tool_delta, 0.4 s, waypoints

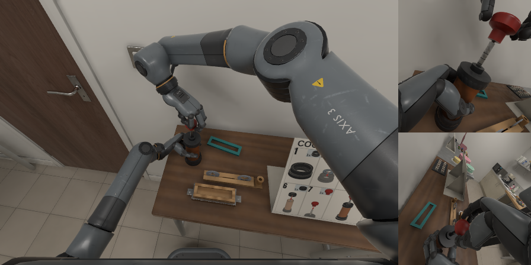R -27 454 389, 1 100 0, 83 -1 -55, 43, tips 17 17 124, 26 76 124, 6 77 124, -13 40 66. L -12 618 389, 89 44 -14, -18 4 -98, 36, tips 17 -16 123, 25 -67 124, 6 -72 124, -14 -43 56. Base. Head 0 53. Camera 698, 0 80 61, 100 0 0

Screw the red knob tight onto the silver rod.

R503500499500501392501t500500500i500500500m500500500r500500500 L500500500500500500485t501465490i500513496m499519492r500500500 B500500500
